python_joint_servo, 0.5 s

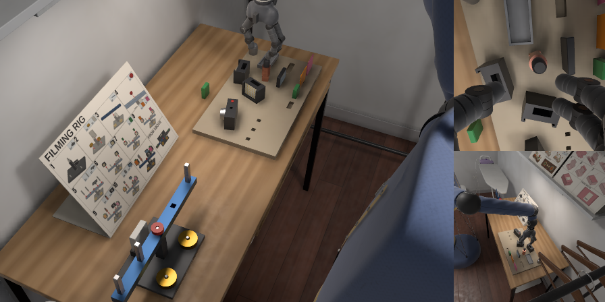R joints 114 51 -132 82 -71 18 -66, 822 -566 161, -2 0 -100, -100 -7 2, 56, tips 0 -40 177, 15 39 178, -15 39 178. Torso joints 715. Base. Camera 21 590 1156, 43 -52 -73, -77 -64 0
arm.servo_j([1.991, 0.894, -2.297, 1.435, -1.235, 0.308, -1.144])
arm.gripper.move(0.056)
arm.move_thumb(0.000, -0.040, 0.177)
arm.move_index(0.015, 0.039, 0.178)
arm.move_middle(-0.015, 0.039, 0.178)
torso.move(0.715)
base.move(0.000, 0.000, 0.000)

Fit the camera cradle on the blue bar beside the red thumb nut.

arm.servo_j([1.857, 0.906, -2.249, 1.202, -1.202, 0.320, -1.536])
arm.move_thumb(0.000, -0.039, 0.176)
torso.move(0.713)
